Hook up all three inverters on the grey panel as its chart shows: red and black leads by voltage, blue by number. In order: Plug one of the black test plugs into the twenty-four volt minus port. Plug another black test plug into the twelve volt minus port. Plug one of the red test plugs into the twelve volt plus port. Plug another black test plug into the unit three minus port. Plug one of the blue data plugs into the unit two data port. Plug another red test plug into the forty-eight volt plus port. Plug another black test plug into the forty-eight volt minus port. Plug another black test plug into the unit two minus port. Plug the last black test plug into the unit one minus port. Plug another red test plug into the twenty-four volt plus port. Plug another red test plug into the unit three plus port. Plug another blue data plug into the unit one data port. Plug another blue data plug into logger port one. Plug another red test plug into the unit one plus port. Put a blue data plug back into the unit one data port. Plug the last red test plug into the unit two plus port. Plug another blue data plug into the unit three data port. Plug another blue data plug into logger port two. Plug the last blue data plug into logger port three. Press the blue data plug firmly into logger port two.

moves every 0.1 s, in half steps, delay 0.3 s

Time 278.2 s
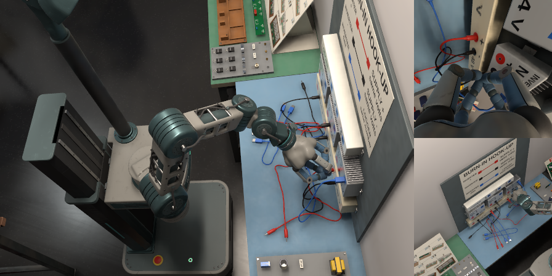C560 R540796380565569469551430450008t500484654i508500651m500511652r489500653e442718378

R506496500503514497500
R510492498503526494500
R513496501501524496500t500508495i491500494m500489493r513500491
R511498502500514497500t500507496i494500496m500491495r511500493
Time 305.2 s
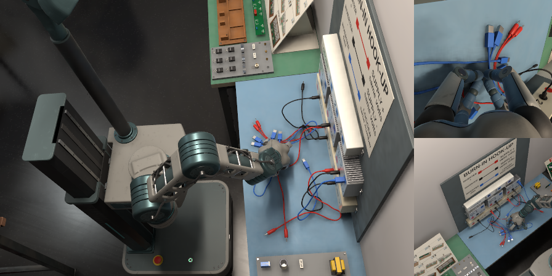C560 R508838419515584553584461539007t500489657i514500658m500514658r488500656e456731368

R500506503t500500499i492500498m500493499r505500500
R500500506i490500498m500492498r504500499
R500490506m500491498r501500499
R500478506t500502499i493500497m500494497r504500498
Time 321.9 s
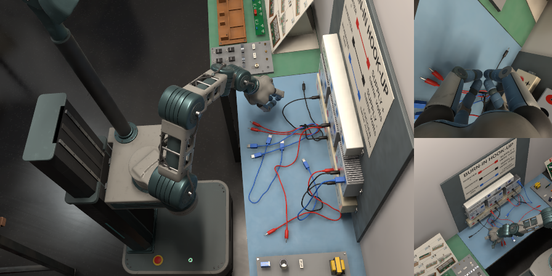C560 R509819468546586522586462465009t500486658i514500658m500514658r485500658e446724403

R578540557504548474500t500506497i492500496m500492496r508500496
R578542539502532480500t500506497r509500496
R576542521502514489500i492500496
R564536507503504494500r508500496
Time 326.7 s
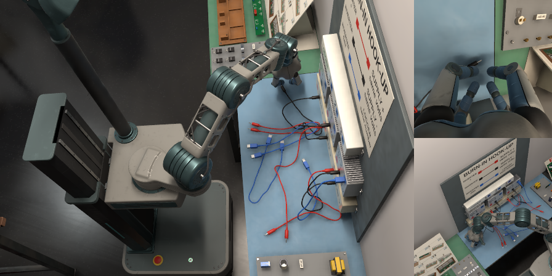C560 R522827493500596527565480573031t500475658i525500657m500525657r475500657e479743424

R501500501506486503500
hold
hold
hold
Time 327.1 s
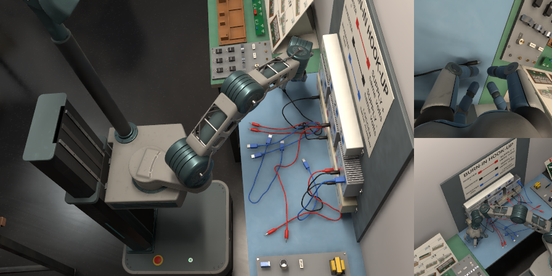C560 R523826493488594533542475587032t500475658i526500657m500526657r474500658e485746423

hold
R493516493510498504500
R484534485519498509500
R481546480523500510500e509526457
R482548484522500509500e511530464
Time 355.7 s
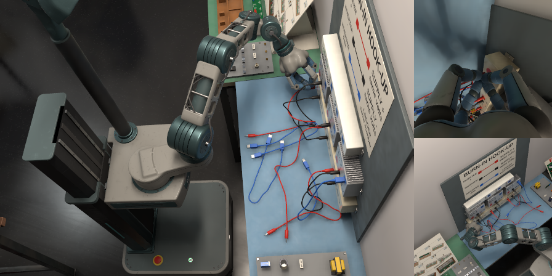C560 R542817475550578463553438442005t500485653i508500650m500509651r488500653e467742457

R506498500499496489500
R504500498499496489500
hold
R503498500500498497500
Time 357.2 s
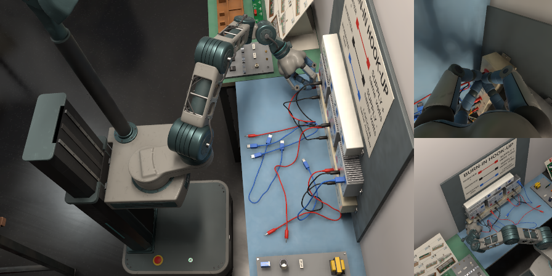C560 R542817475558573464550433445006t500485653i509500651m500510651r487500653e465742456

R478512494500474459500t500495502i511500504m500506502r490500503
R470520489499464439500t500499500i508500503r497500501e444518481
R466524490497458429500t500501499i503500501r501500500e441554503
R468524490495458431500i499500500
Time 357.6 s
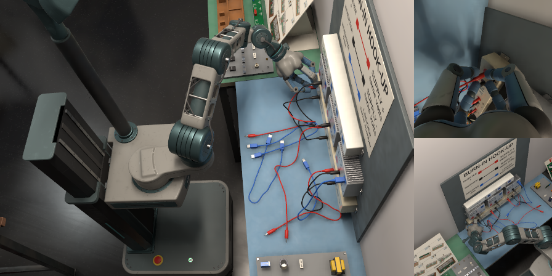C560 R541818475572563470544426449028t500475659i522500657m500522657r475500658e461740453

R477520493496466442500
R489514498497480465500i499500500
R496504499499492486500t500505500i495500500m500496500r506500500
R501500499i495500500
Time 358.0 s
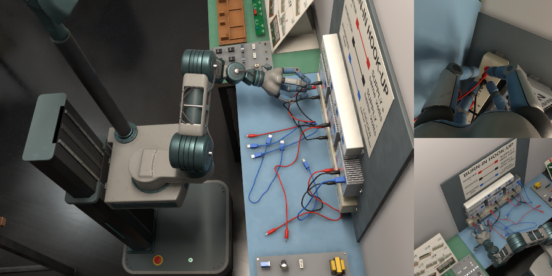C560 R536821473597523492518410460028t500476658i524500658m500523657r476500658e451754456

R503498500t500505500i494500500m500496500r506500500
R504500501t500505500i494500500m500495501r506500500
Rt500505500i494500500m500495500r506500500
Rt500505500i494500500m500495500r506500500
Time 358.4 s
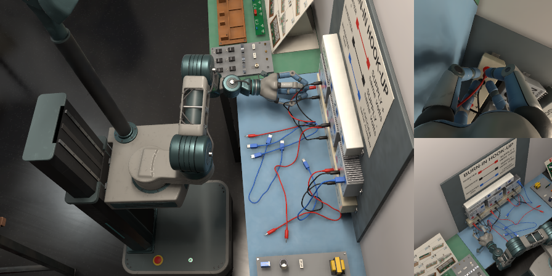C560 R536822474599517496514409460020t500481658i519500658m500520657r481500658e450758457

R500498500t500506500i494500500m500494500r506500500
R503498500t500506500i494500500m500495500r506500500
R503498500t500506500i494500500m500495500r506500500
R503498500t500507499i498500499m500494499r507500499
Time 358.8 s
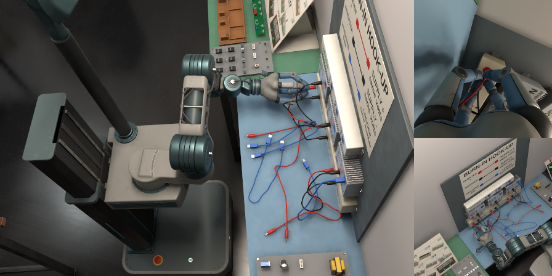C560 R536822474599517496514409461009t500487658i512500658m500514658r488500658e450758457

R503498500t500508498m500499499r503500498
R510498498t500504498i495500497m500497498r506500497
R517498499t500514491i477500487m500479488r523500486
R521500498t500524483i462500473m500463474r538500472
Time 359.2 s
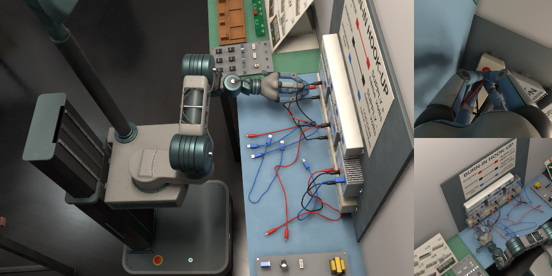C560 R536821474599517496514409461002t500491659i511500659m500512659r489500660e450758457

R524502495t500532475i454500459m500454460r547500457
R525502493i455500460m500455461
R522502493r546500458
R520500493
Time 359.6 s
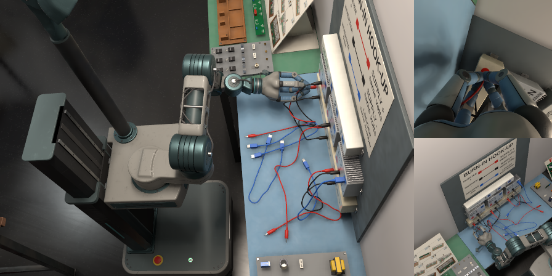C560 R538821474599516496514409461000t500492658i509500658m500511658r491500659e452758457

hold
hold
Rt500531476
hold
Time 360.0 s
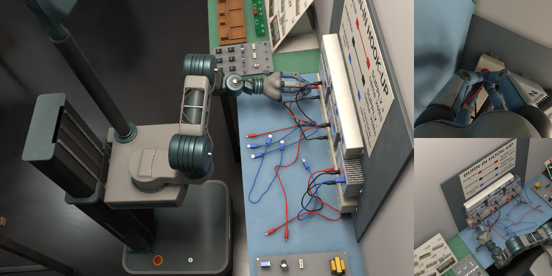C560 R538821474599517496514409461000t500492658i509500658m500511657r491500658e452758457

R515502495
R508502497
R503502500t500527479i459500465m500459466r542500464
R501502499t500512490i478500483m500478484r522500482
R499500499t500492498i504500496m500502497r496500496
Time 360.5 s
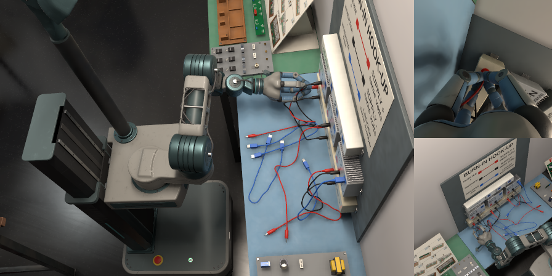C560 R538821474599516496514409461000t500492658i509500658m500511657r491500658e452758457

R494498497t500485500i514500499m500512500r486500499
R486492501499504507500t500486502i512500501m500510501r488500500
R478484507500508521500t500486502i515500502m500514502r484500502
R475482510498508526500t500494501i508500501m500508501r492500501
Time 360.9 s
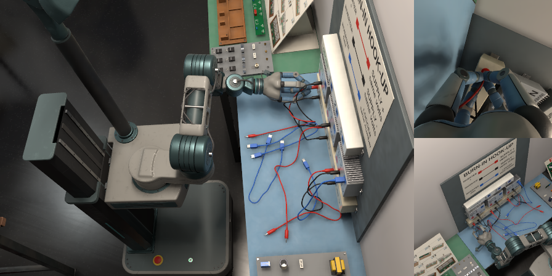C560 R538821474599517496514409460008t500486655i513500655m500514656r488500656e452758457

R473484505494504519500m500504500
R463486505488498513500i501500500m500501500
R446480505482496514500
R431476502474490520500
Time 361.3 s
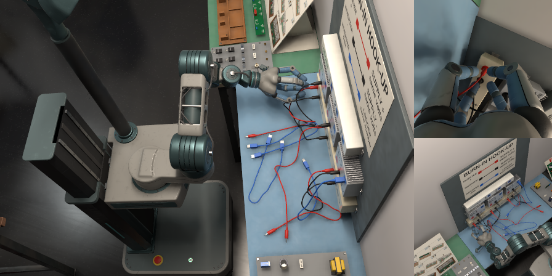C560 R533818475595529491524411462033t500474658i526500657m500526658r474500658e449748454

R422476499462484527500
R426482492451478536500
R434490486443470545500
R442498477437460551500
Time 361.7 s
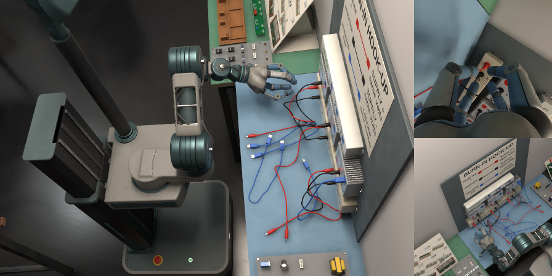C560 R519814476591541492539410481033t500474658i526500657m500526657r474500658e442737449

R448504468436450555500
R450508465439440558500
R452510464443434559500
R453510463449428559500
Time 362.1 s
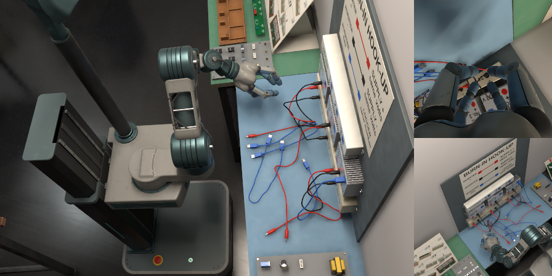C560 R506814472575566492565431532033t500474658i526500657m500526657r474500658e441723434

R456512465455424559500
R464514465463420558500
R474518466472418558500
R480518466480414558500
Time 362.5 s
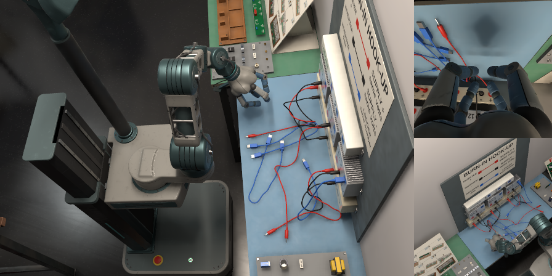C560 R495817464546589494553479582033t500474658i526500657m500526657r474500658e445716417

R483520465488412557500
R486520465497410557500
R490520464505410556500
R493518464512416552500
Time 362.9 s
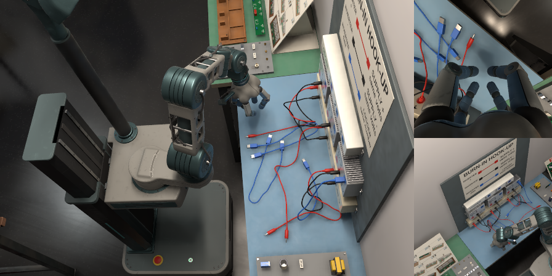C560 R488821457510599495497505600033t500474658i526500657m500526657r474500658e451716409

R496516466518428546500
R497512473517444537500
R499510480514462526500
R499506489508478515500
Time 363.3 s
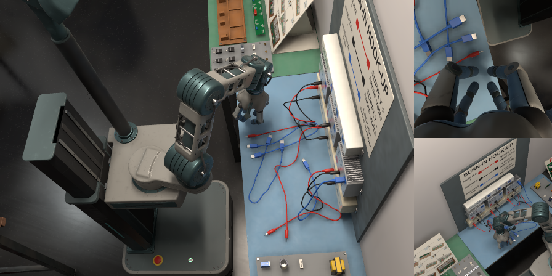C560 R485825450476597498442488581033t500474658i526500657m500526657r474500658e462720408

hold
hold
R500502500
hold
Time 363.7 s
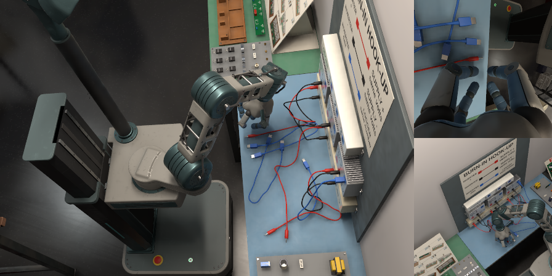C560 R485826448464593498430475567033t500474658i526500657m500526657r474500658e468723408

hold
hold
R502516486499500510500
R506532473499500518500
R508546467500500524500
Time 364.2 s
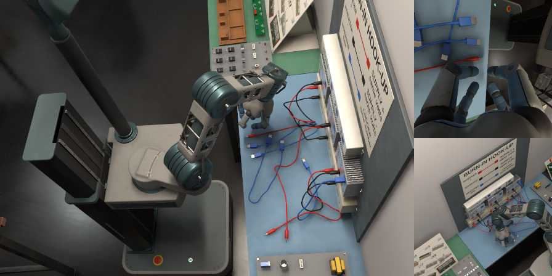C560 R485826448464593498430475567033t500474658i526500657m500526657r474500658e468724408

R507548469500498524500
R503544479
R502534491
R499516499500500500500
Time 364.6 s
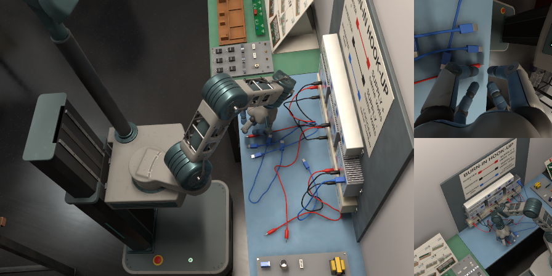C560 R485833442452588497434466567033t500474658i526500657m500526657r474500658e478731409

Rt500499501
Rt500506498i487500495m500487495r511500496
Rt500514493i475500487m500475487r522500489
R497508500t500519489i468500480m500467480r530500482
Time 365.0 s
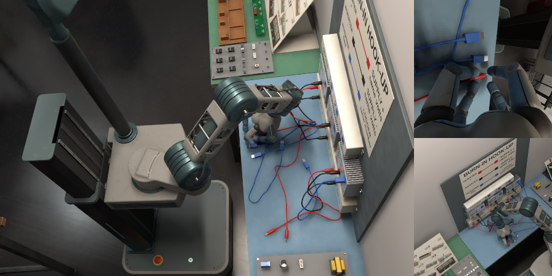C560 R486837440449586497435463567030t500477656i526500657m500526657r477500656e481733409

Rt500519489i472500481m500472481r528500481
Rt500521487i473500480m500473479r532500476
R500502500t500518489i476500483m500476482r529500479
R500504500t500519488i476500482m500475481r530500477
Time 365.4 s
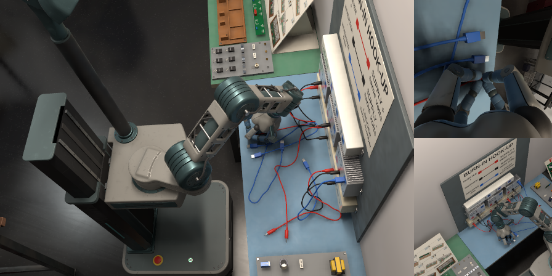C560 R486838440449586497435463567004t500486652i509500649m500509650r487500652e481734410

Rt500520487i474500479m500473479r531500475
hold
hold
R499502501
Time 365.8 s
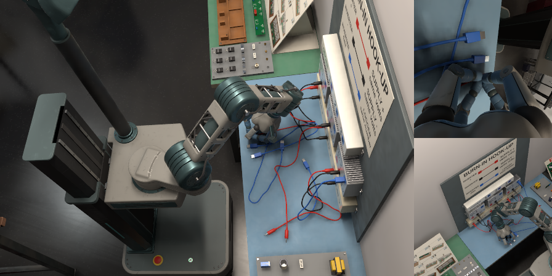C560 R486839441449586497435463567003t500486652i508500650m500509650r488500652e481734410

R499498501
R499494501
R499488499t500518489i477500482m500476481r528500478
R500476497t500513493i483500489m500482488r522500485
R501466499t500508496i490500494m500489493r515500491
R501464501t500505499i495500498m500494497r510500495
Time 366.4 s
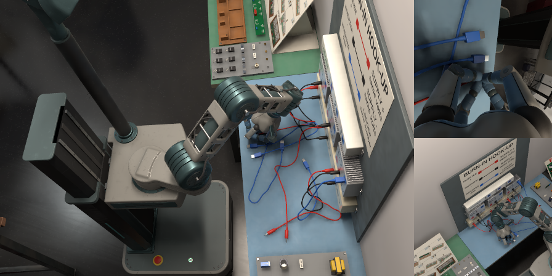C560 R485838441449586497435463567003t500486652i508500650m500509650r488500652e480733410

R500470500t500505498i494500497r510500494
R500482500
hold
R500500500
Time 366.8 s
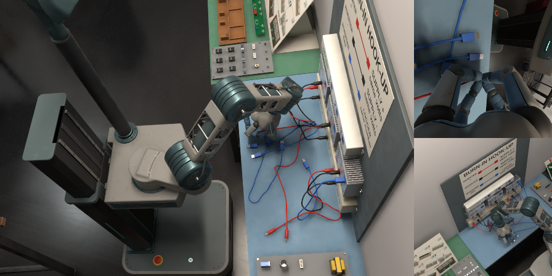C560 R486831441449586497435464567005t500485653i510500651m500510651r487500653e478730408

hold
hold
hold
hold
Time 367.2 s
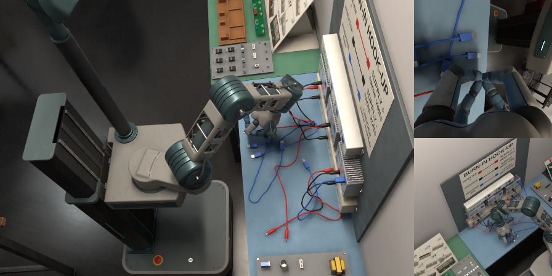C560 R486830440449586497435463567006t500485653i510500651m500510651r487500653e478730408

hold
hold
hold
hold
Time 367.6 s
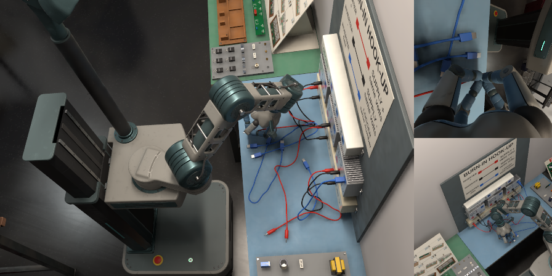C560 R485830440449586497435463567005t500486653i510500651m500510651r487500653e478730408

hold
hold
hold
hold
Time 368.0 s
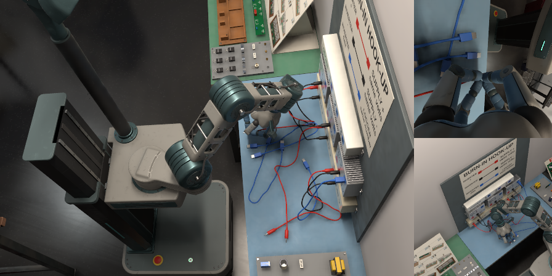C560 R485830440449586497435463567005t500486653i510500651m500510651r487500653e478730408

hold
hold
R504494501498514496500
R510488501495530490500
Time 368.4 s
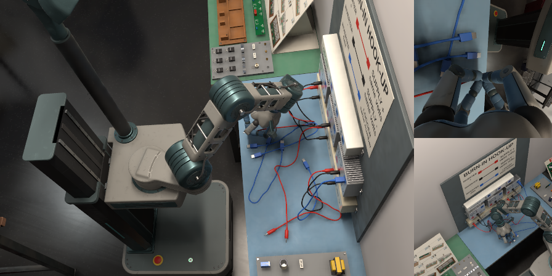C560 R485830440449586497435463567006t500485653i510500651m500510651r487500653e478730408

R518478498495552485500
R524470497495572482500t500509496i489500493m500488493r515500491
R531464496496586483500t500512494i485500490m500484490r519500488e449464443
R535462497499592486500t500514491i481500486m500480486r523500484e448468442
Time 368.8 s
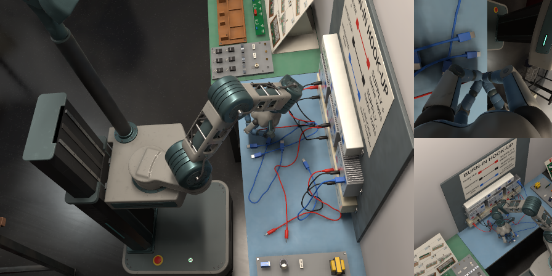C560 R487828441452588502444468576006t500485653i510500651m500510651r487500653e475726404

R539462495505594491500t500517489i478500483m500477483r527500480
R539460495511596497500t500520487i475500480m500474479r530500476
R542460492517594505500t500521485i473500478m500473477r532500474
R542460490520592508500t500521486
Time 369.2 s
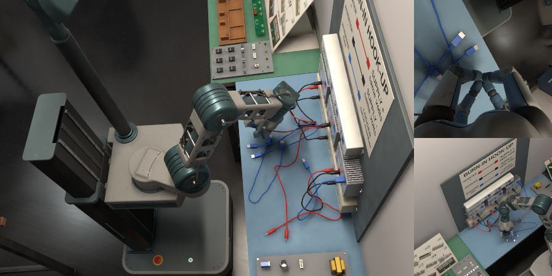C560 R494821441472593525496473596005t500485654i509500651m500509651r487500653e464719393

R545464489515590508500i474500479m500473478
R545464489507590507500
R548468489496590502500
R550470489487590496500
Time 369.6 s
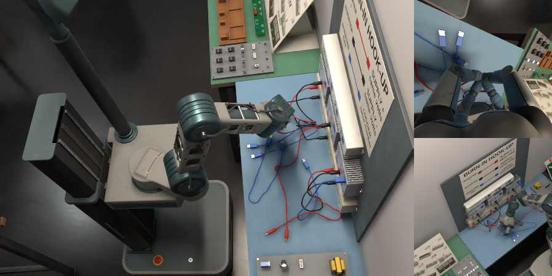C560 R504813440495588547557464574004t500485654i508500650m500509651r488500653e454715385

R549470491487590491500
R550470489489590485500
R550468486495590479500
R548468486500588473500
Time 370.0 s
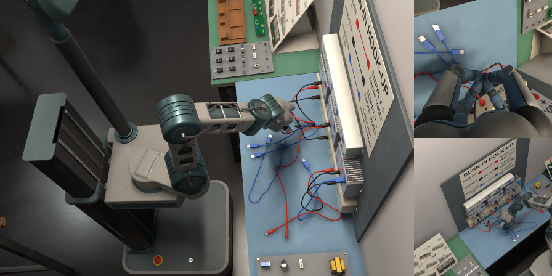C560 R515806437524589538590465525005t500485654i508500650m500509651r488500653e442713387

R546472485508584467500
R546476485514576464500
R546484488520562467500
R545492492523548472500
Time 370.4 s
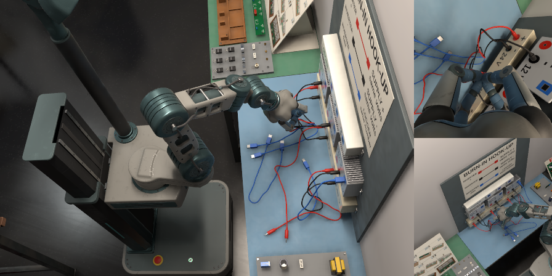C560 R526800434554584512582452468005t500485654i508500650m500509651r488500653e436713393

R536500493520530481500
R525504496514518488500
R513504498
hold
